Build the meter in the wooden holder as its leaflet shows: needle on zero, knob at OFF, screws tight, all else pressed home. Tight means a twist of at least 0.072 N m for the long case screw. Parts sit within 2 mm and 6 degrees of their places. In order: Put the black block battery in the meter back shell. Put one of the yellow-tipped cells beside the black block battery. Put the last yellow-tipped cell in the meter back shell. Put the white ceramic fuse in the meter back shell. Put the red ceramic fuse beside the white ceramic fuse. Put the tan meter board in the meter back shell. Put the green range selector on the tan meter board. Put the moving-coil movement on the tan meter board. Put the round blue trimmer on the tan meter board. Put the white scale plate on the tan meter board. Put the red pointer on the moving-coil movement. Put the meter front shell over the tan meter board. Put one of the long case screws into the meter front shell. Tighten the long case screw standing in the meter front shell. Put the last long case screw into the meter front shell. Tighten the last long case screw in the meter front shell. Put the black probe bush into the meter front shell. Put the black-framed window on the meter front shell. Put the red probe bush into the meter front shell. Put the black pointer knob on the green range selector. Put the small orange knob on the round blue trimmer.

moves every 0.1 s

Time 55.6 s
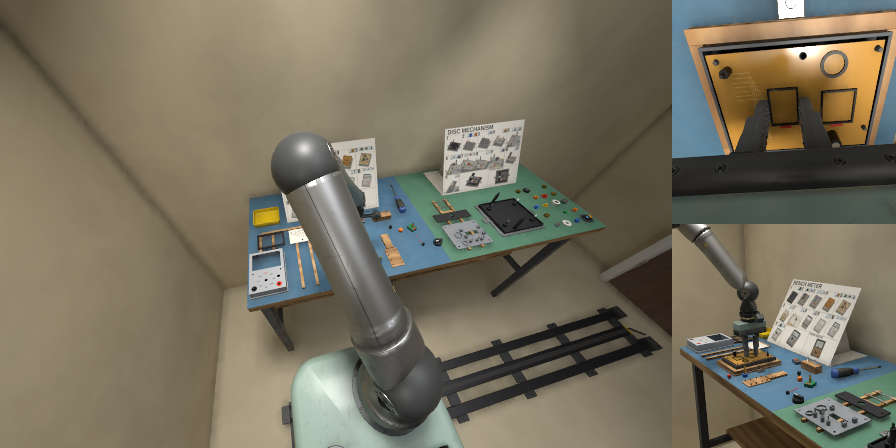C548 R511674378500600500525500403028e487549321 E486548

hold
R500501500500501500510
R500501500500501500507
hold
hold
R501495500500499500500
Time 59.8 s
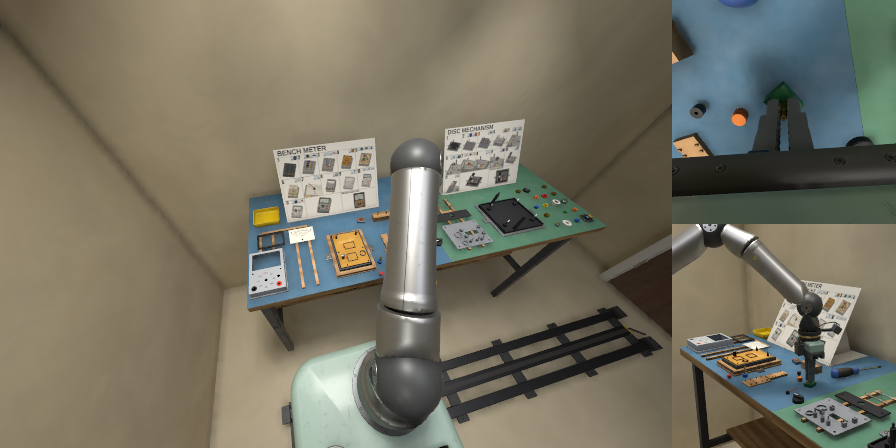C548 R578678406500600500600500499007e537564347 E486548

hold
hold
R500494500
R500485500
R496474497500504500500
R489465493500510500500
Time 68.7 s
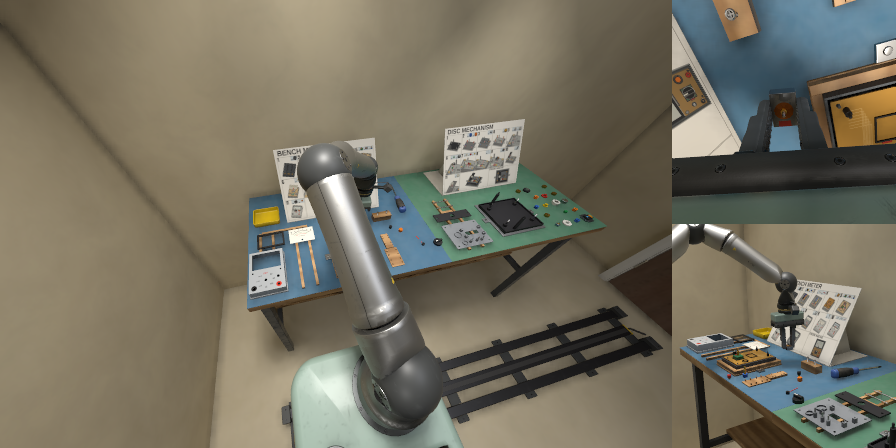C548 R522666407500600501507501400023e493562337 E486548

R478494446499491500500
R479498443499491500500
R481502448499491500500
R484506457499493500500
R489510471499495500500
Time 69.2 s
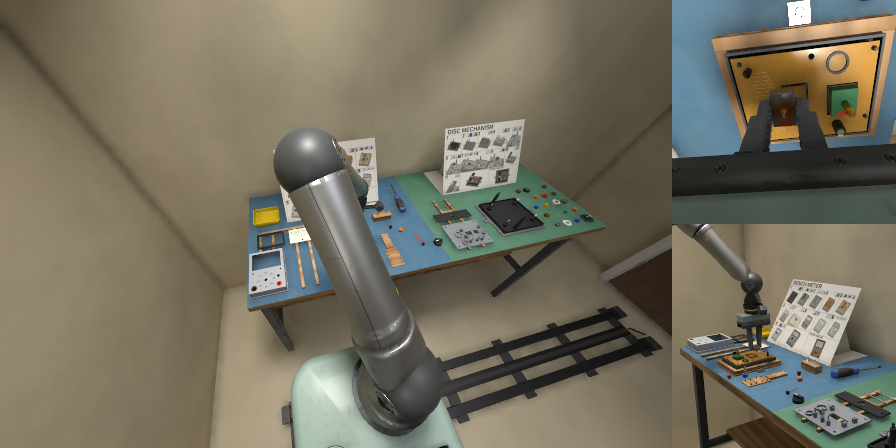C548 R512667381499600500521500402023e489546320 E486548

R495513487
R498512496
hold
hold
hold
hold
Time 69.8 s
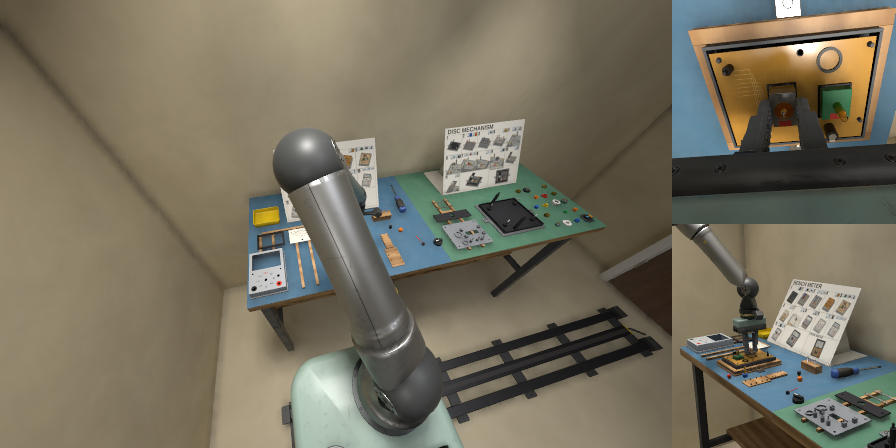C548 R511671377499600500523500403023e488547320 E486548

R500501501500499500500
R500503501
R500505500
R499506500
R500504500
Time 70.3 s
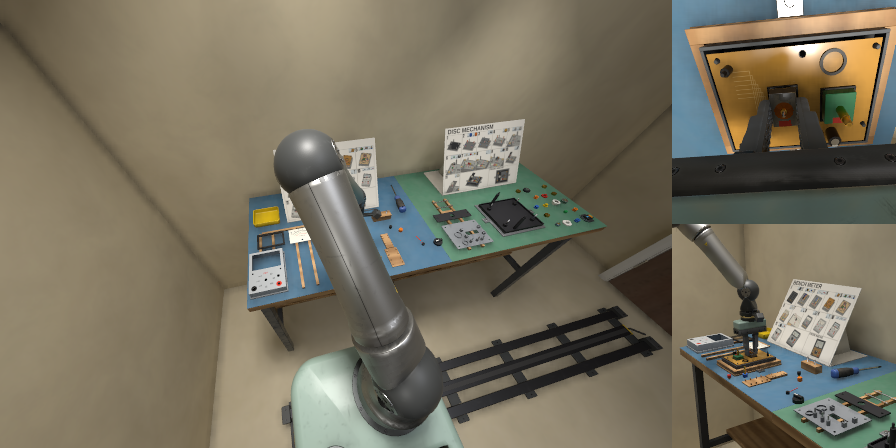C548 R511673378499600500524500403023e488548321 E486548

hold
hold
R500501500500500500510
R500501500500500500507
hold
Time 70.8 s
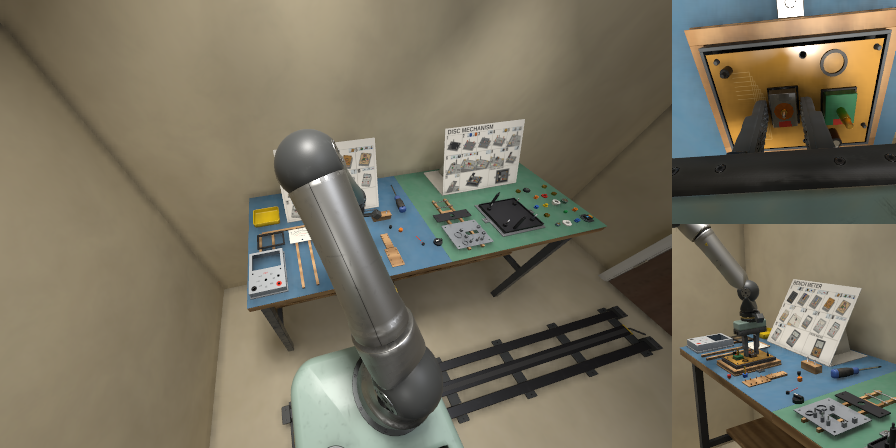C548 R511674378499600500524500403030e488548321 E486548

hold
R500498500
R500491500
R500482499
R504471498
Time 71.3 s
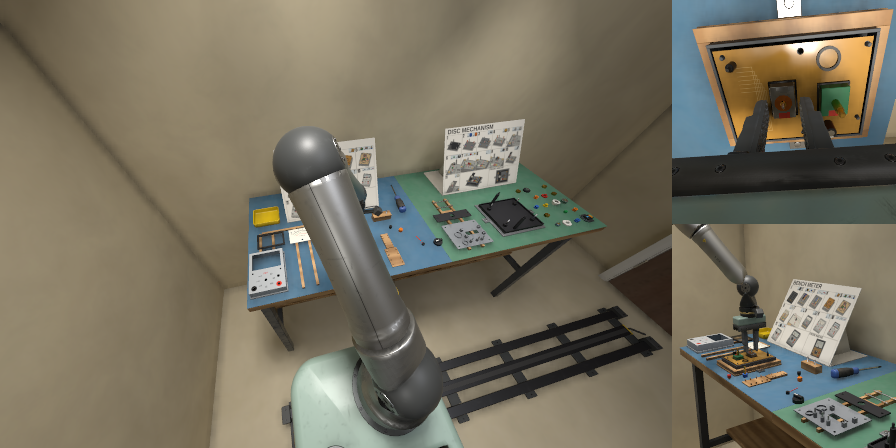C548 R511668377499600500524500403030e489546319 E486548

R511466495e506482480
R527478487
R542494480500499499500
R548504478
R544510479
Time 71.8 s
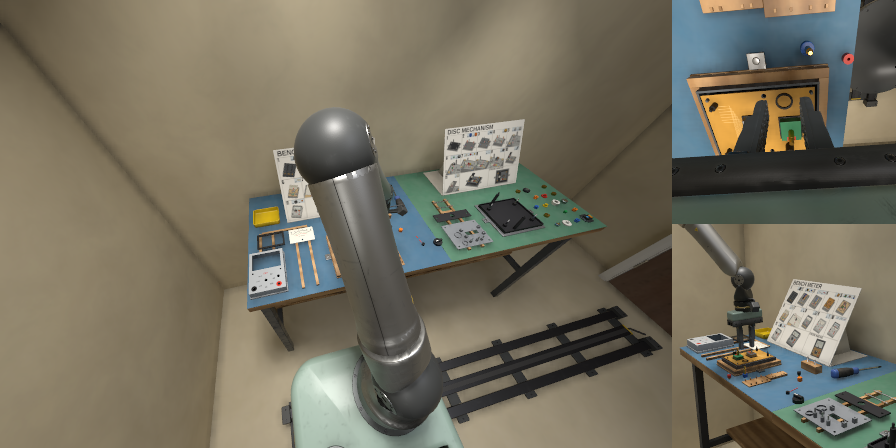C548 R527661370500600500525500403030e498538314 E486548

R534516484
R524519489
R513518493
R505514497
R501507499
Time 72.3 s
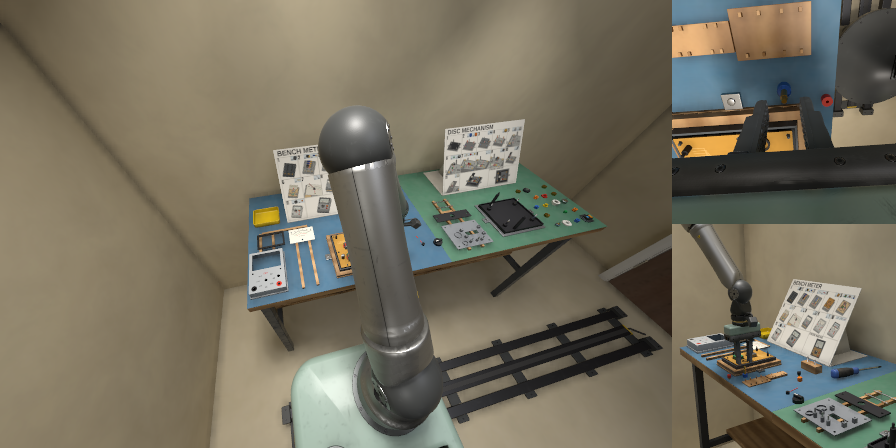C548 R539670364500600500525500403030e505540320 E486548

hold
hold
R500503500500500500489
R500507500
R500509500
R500509500
